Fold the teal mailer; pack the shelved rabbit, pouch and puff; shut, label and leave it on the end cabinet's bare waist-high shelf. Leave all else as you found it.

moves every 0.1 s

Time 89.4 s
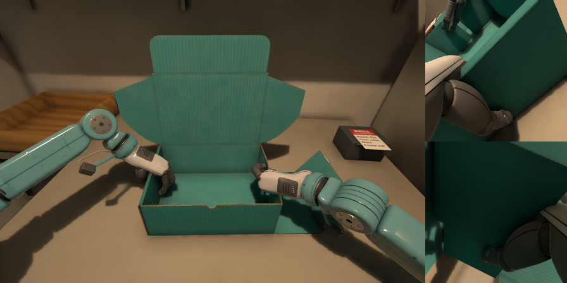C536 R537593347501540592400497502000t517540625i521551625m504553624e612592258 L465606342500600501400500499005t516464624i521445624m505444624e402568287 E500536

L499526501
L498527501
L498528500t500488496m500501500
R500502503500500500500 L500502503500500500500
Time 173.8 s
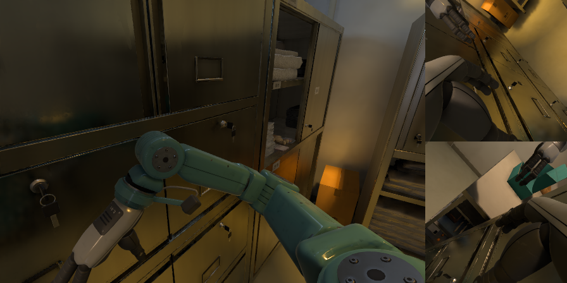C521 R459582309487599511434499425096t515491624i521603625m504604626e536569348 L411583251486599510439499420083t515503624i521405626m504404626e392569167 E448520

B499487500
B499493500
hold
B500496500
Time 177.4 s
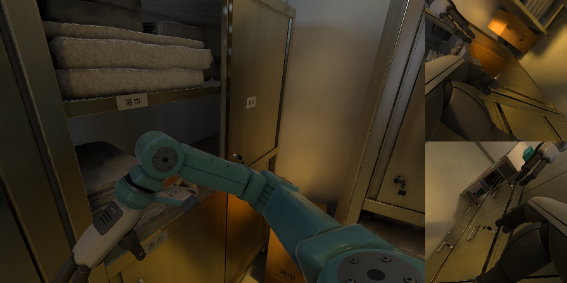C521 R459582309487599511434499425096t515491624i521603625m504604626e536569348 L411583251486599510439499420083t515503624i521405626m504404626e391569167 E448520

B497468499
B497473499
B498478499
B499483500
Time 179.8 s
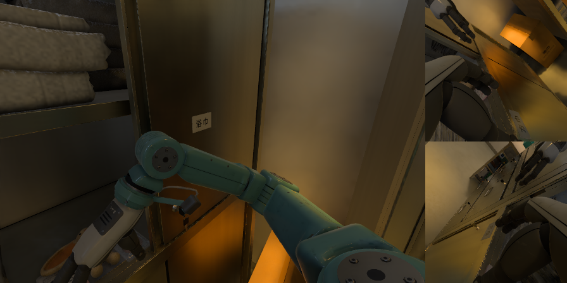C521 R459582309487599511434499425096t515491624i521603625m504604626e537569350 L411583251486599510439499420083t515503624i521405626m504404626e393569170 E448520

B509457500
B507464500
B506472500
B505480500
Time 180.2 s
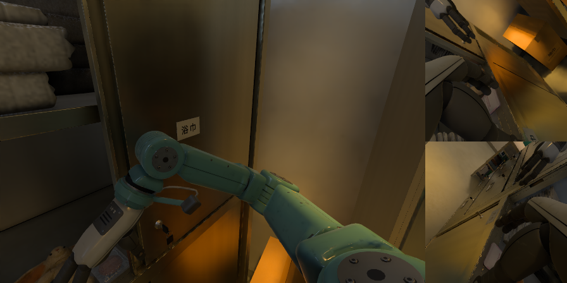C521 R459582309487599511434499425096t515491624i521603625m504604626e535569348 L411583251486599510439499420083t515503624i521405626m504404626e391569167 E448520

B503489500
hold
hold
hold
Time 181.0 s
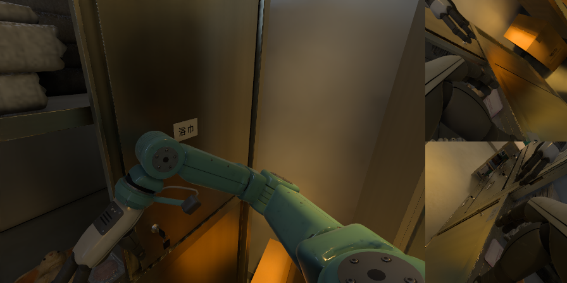C521 R459582309487599511434499425096t515491624i521603625m504604626e536569348 L411583251486599510439500421083t515503624i521405626m504404626e392569167 E448520

E556512
E589520
E615526
E629528
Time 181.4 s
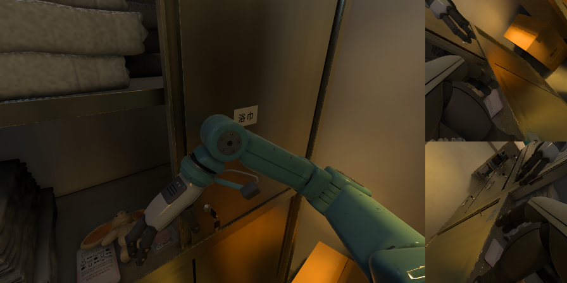C524 R481581318490599514417499445096t515491624i521603625m504604626e566568335 L420582274489599513421500439083t515503624i521405626m504404626e380567198 E463523

E627528
E610524
E580518
hold
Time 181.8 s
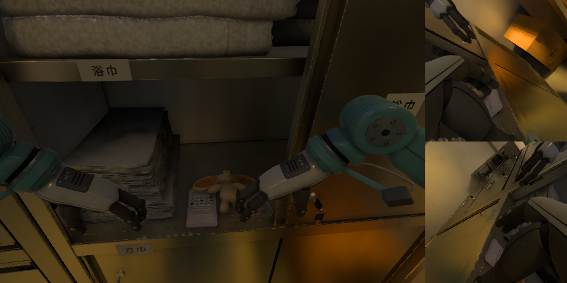C531 R534578315499599517400499498096t515491624i521603625m504604626e614565284 L458579311498599517400500491083t515503624i521405626m504404626e383565269 E496531

hold
hold
hold
hold
hold
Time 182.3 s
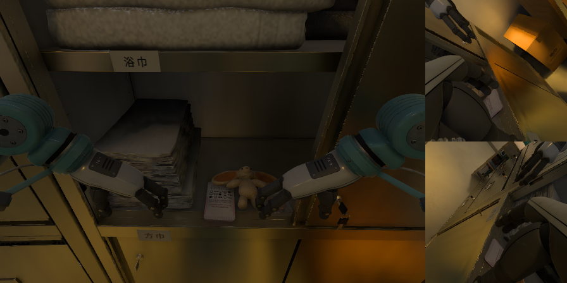C532 R539578312500599517400499505096t515491624i521603625m504604626e618564276 L464578314499599517400500498083t515503624i521405626m504404626e386564277 E500532

hold
R504500496t500499500i500501500m500501500 L510502502501500500500t500497500i500502499m501503499
R508500490 L522504504503500500500t500494501i500502500m501501500
R515500483t500499500 L536507507505500500500t500498500i500501500m500501500
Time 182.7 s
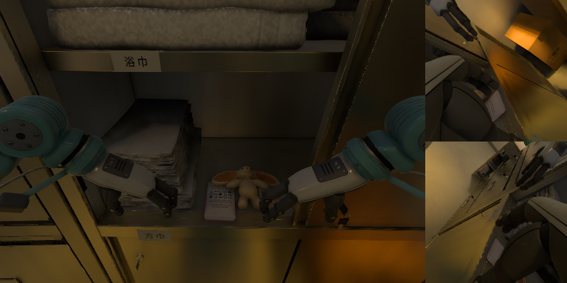C532 R542578310500599517400499505096t515490624i521604625m504604626e620564274 L470580315499598520400500498078t515499625i521406625m504406625e389565280 E500532

R521500477 L546509509506500499500m500501500
R523501474 L551509510506500499500
R522501475 L551509510506500499500
R517500481 L551510510506499499500
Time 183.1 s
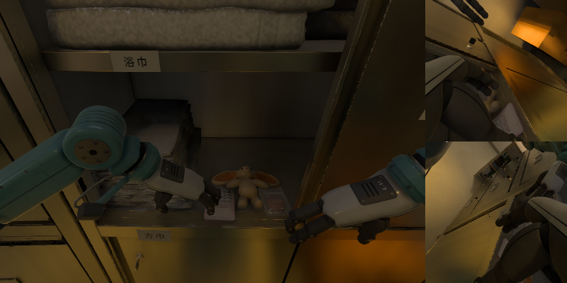C532 R550578300500598517400499505096t515490624i521604625m504605626e629561261 L489583319500596527400500498078t515500624i521406626m504406625e404568290 E500532

R511500487 L551510510507499499500
R505500494 L551510511507500499500
L551510511507500499500
R500500500 L551510511507500499500
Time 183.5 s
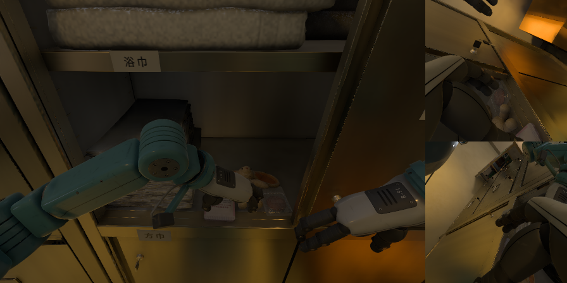C532 R553578297500599517400500505096t515489623i521604625m504605626e632558255 L511587324501593535400502498078t515500624i521406626m504407625e422570297 E500532

L550511511507500499500
L544511516506500499500
L534512523504500499500
L520515535503500499500
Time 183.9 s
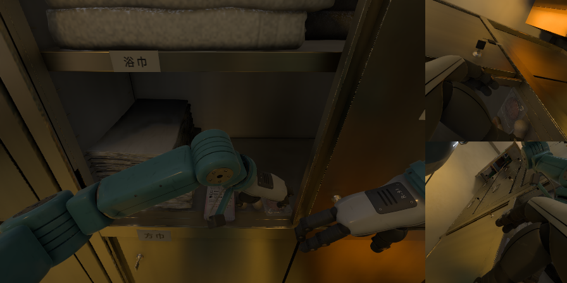C532 R553578297500599517400500505096t515489623i521604625m504605626e632558255 L530593333501590543400502498078t515500624i521406626m504407625e438571300 E500532

L507517545
L500518551
L499517550
L499514541
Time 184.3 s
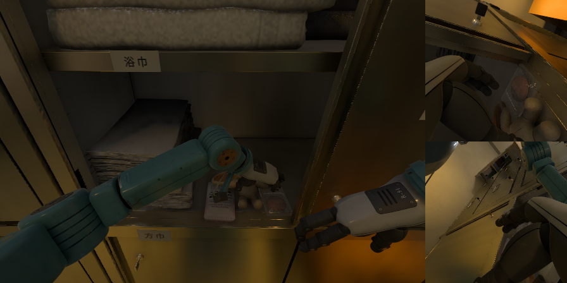C532 R553578297500599517400500505096t515489623i521604625m504605626e632558255 L532600352501590544400503498078t515500624i521406626m504407625e445570300 E500532

L498510529
L498505516
hold
hold
hold
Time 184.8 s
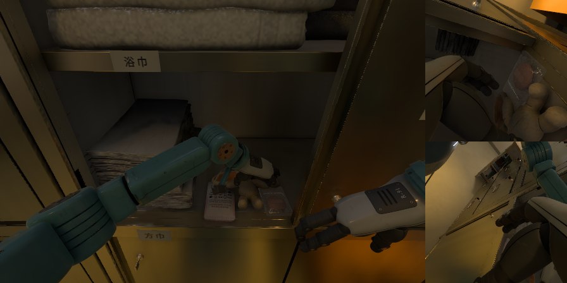C532 R553578297500599517400499505096t515489623i521604625m504605626e632558255 L531602358502590544400503498078t515500624i521406626m504407625e448570300 E500532

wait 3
L499500501
hold
hold
L500500500
hold
L500504502
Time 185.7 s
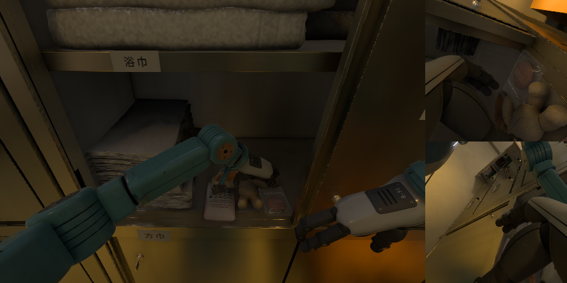C532 R553578297500599517400499505096t515489623i521604625m504605626e632558255 L531602358502590544400503498078t515500624i521406626m504407625e448570300 E500532

L499510505
L499517509
L499522512e506502499
L499522512e506498500
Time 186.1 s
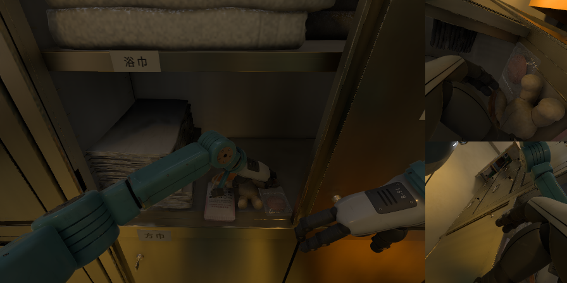C532 R553578297500599517400499505096t515489623i521604625m504605626e632558255 L531608362502590544400503498078t515500624i521406626m504407625e450571299 E500532

L499519510e504496501
L499516506e504498501
L499513503e502500500
L500508502e502499500
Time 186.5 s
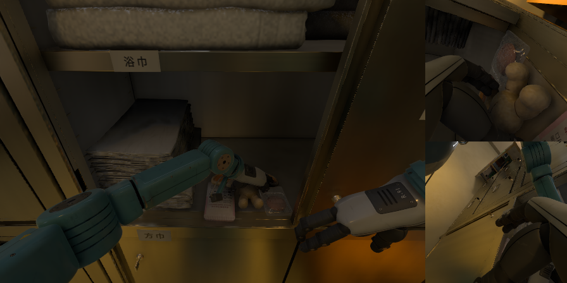C532 R553578297500599517400499505096t515489623i521604625m504605626e632558255 L530615365502590544400503498079t515500624i521406626m504407625e451570300 E500532

L500504501
hold
hold
Lt500494500i500504500m500505500
hold
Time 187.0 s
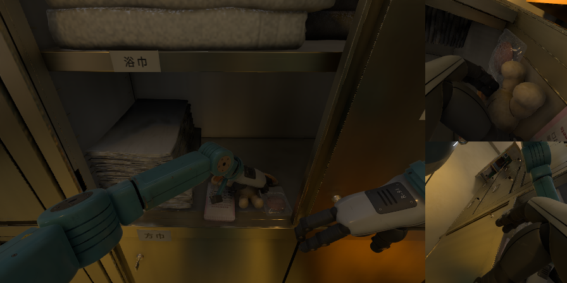C532 R553578297500599517400499505096t515489623i521604625m504605626e632558255 L530616365502590544400503498074t516497624i521408626m504409625e451570300 E500532

Lt500494500i500504500m500505500
Lt500495500i500504500m500505500
Lt500495500i500504500m500505500
Lt500495500i500504500m500505500
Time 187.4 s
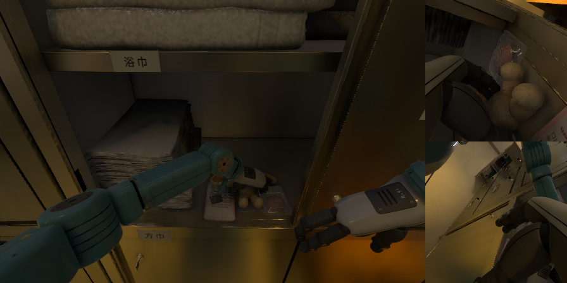C532 R553578297500599517400499505096t515489623i521604625m504605626e632558255 L530616365502590544400503498064t516492624i521413626m504414625e451570300 E500532

Lt500495500i500504500m500505500
Lt500495500i500504500m500505500
Li500505500m500505500
Lt499496500i500505500m500505500
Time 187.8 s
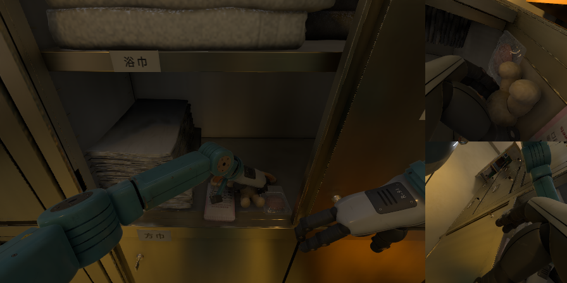C532 R553578297500599517400499505096t515489623i521604625m504605626e632558255 L530616365502590544400503498053t516487624i521417626m504419625e451570300 E500532

Lt499496500i500505500m500505500
Li500505500m500505500
Lt500496500i500505500m500505500
Lt500496500i500505500m500505500
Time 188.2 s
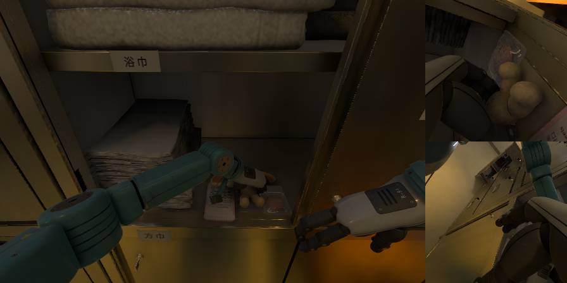C532 R553578297500599517400499505096t515489623i521604625m504605626e632558255 L530616365502590544400503498044t515484624i521424626m504425625e451570300 E500532

Lt500496500i500506500m500505500
Lt500496500i500506500m500505500
Lt500495500i500506500m500505500
Lt500495500i500506500m500506500
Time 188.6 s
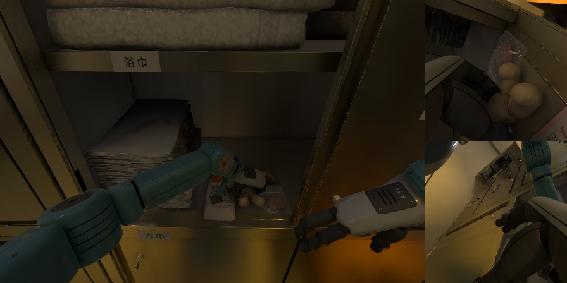C532 R553578297500599517400499505096t515489623i521604625m504605626e632558255 L530616365502590544400503498036t515481625i521430626m504430626e451570300 E500532

Lt500495500i500507500m500506500
Lt500494500i500507500m500506500
Lt500494499i500508499m500507499
Lt500493499i500509499m500507499
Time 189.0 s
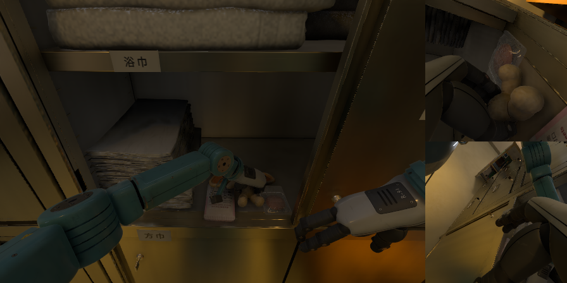C532 R553578297500599517400499505096t515489623i521604625m504605626e632558255 L530616365502590544400503498028t515479625i521436626m504436626e451570300 E500532

Lt500498499i500508499m500507499
Li500507499m500507499
Li500508499m500507499
Lt500498500m500507499
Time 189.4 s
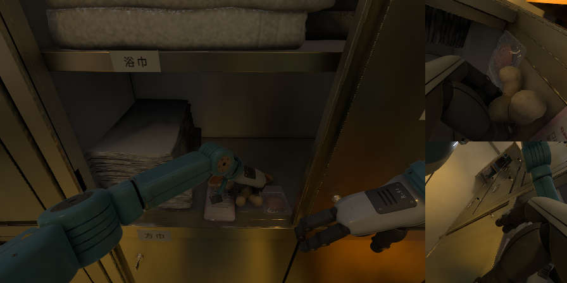C532 R553578297500599517400499505096t515489623i521604625m504605626e632558255 L530616365502590544400503498024t514481624i521442626m504441626e451570300 E500532

Li500507499m500507499
Li500507499m500507499
Li500507499m500507499
Li500507499m500507499
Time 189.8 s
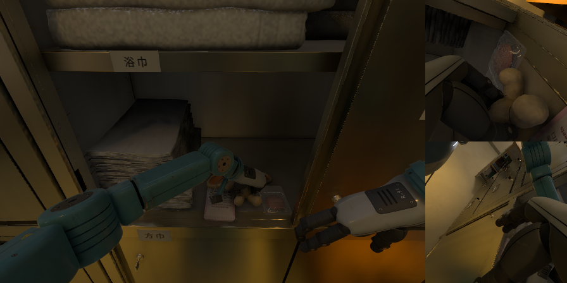C532 R553578297500599517400499505096t515489623i521604625m504605626e632558255 L530616365502590544400503498022t514483625i522446626m504446627e451570300 E500532

Li499507498m500507498
Lt501490499i499505498m500503498
Lt501485498i499507497m501504497
Lt502481497i499508497m501505497
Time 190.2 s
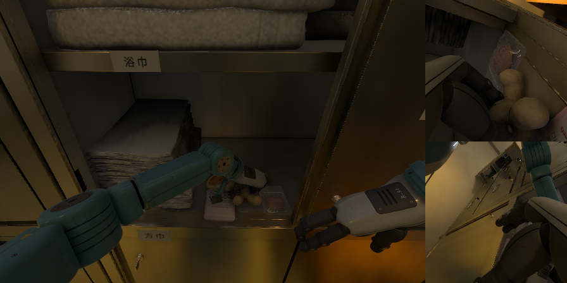C532 R553578297500599517400499505096t515489623i521604625m504605626e632558255 L530616365502590544400503498017t515480625i521449625m504448626e451570300 E500532

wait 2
Lt501486497i499508497
Lm500506498
L500497500
L500492499i499509497
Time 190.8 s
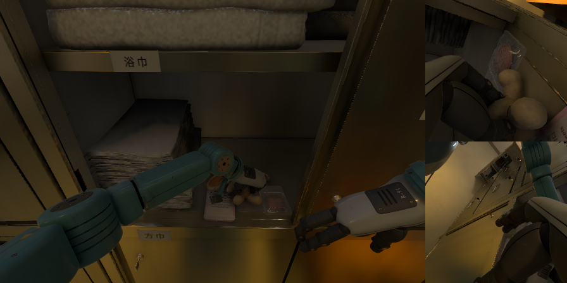C532 R553578297500599517400499505096t515489623i521604625m504605626e632558255 L530616365502590544400503498013t515477624i521449626m504449626e451570300 E500532

L499485497t501486497
L499477493m500506497
L500472485m500507497
L501470473t501485497i499509496
